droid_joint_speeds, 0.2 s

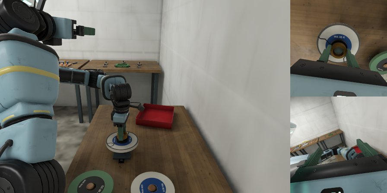R joints 89 21 -31 129 -106 64 35, 318 27 554, 27 96 -7, 96 -27 -8, 110. L joints 83 32 -77 101 -104 96 57, 452 135 103, 0 0 -100, -17 -99 0, 46. Torso joints 505. Camera 499 -568 572, 7 93 -37, 100 -6 3

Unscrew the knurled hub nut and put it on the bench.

[0.00, 0.00, 0.00, 0.00, 0.00, 0.00, 0.00, 0.00, -0.14, -0.02, 0.18, 0.03, -0.10, 0.12, 2.20, 0.68, 0.000]
